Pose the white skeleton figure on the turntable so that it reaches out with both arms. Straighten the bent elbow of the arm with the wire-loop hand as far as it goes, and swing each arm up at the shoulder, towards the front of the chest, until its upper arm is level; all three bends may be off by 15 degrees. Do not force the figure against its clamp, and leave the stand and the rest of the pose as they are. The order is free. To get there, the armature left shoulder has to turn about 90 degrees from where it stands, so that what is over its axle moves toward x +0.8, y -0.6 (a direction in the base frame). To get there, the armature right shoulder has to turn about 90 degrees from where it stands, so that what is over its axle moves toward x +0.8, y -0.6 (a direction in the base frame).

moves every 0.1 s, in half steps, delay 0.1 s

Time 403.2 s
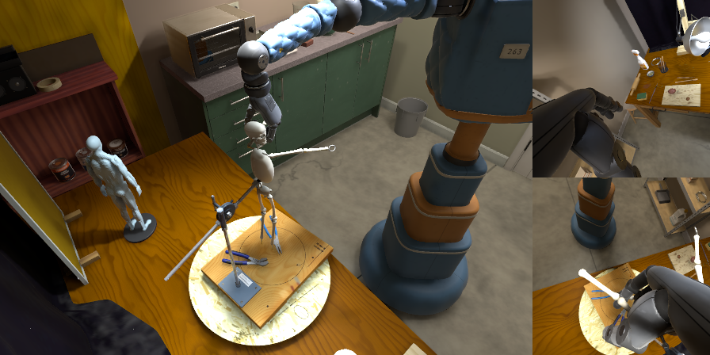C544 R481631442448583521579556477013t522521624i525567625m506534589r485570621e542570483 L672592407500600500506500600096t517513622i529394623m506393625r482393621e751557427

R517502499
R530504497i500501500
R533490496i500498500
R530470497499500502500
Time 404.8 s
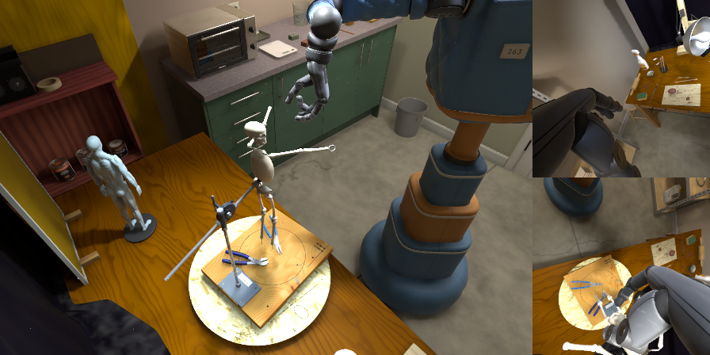C544 R510619447427569499563566460014t522521624i526570624m506534589r485570621e538582527 L672592407500600500506500600096t517513622i529394623m506393625r482393621e751558427

hold
hold
hold
hold
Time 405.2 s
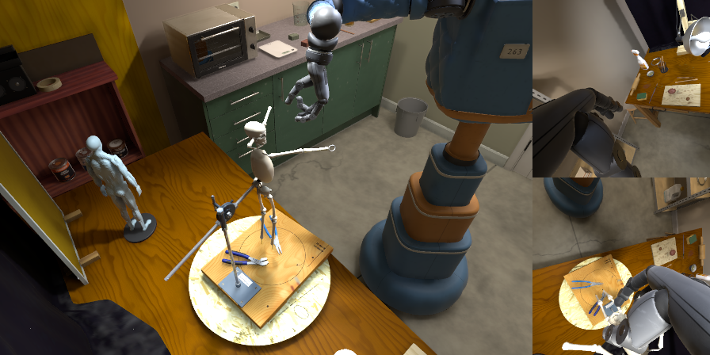C544 R509619447427569499563566460014t522521624i526570624m506534589r485570621e538582527 L672592407500600500506500600096t517513622i529394623m506393625r482393621e751558427

hold
hold
hold
hold
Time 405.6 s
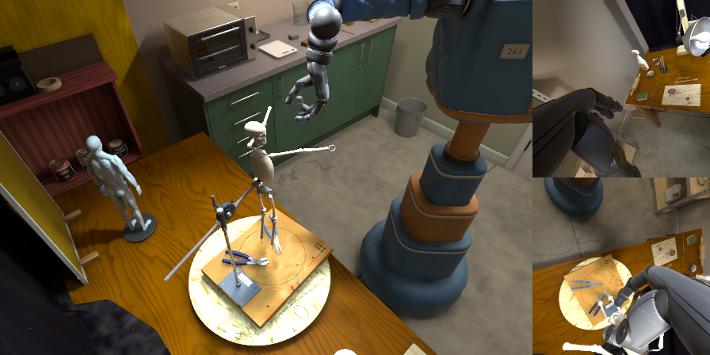C544 R510619447427569499563566460014t522521624i526570624m506534589r485570621e538582527 L672592407500600500506500600096t517513622i529394623m506393625r482393621e751558427

hold
hold
hold
hold
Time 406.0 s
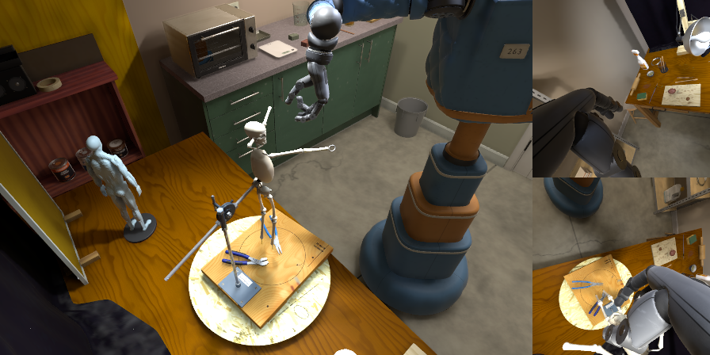C544 R510619447427569499563566460014t522521624i526570624m506534589r485570621e538582527 L672592407500600500506500600096t517513622i529394623m506393625r482393621e751558427

done
